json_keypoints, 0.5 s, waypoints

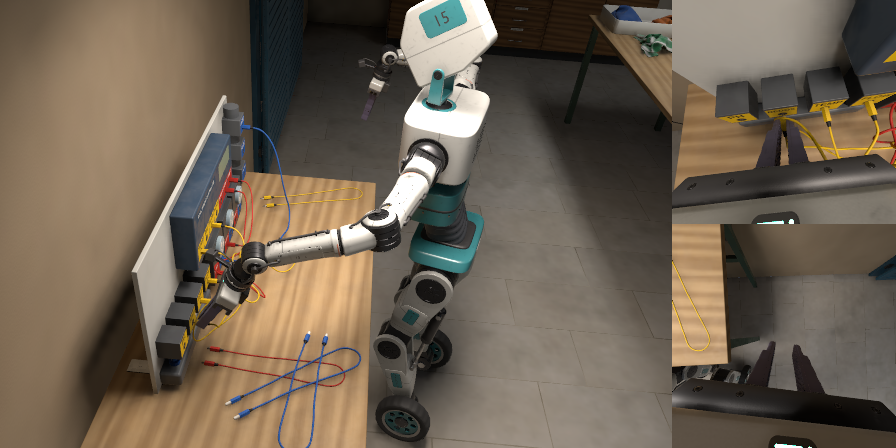R 415 -439 191, 25 2 -97, 10 -100 0, 32. L 453 732 129, 50 15 -85, 29 -96 0, 11. Base. Camera -196 1679 1274, 25 -76 -59, -93 -35 6
{"right": {"points": [385.2, -442.3, 307.7, 412.1, -413.4, 191.4, 417.3, -465.2, 191.4]}, "left": {"points": [392.5, 713.8, 231.7, 457.1, 717.3, 129.4, 448.2, 746.7, 129.5]}, "base": [0.0, 0.0, 0.000]}

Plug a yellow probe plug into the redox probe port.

{"right": {"points": [385.3, -442.2, 307.4, 412.2, -413.3, 191.1, 417.4, -465.1, 191.1]}, "left": {"points": [403.9, 715.5, 232.5, 473.2, 725.4, 134.5, 467.5, 744.6, 134.5]}, "base": [0.2, 0.1, -0.001]}
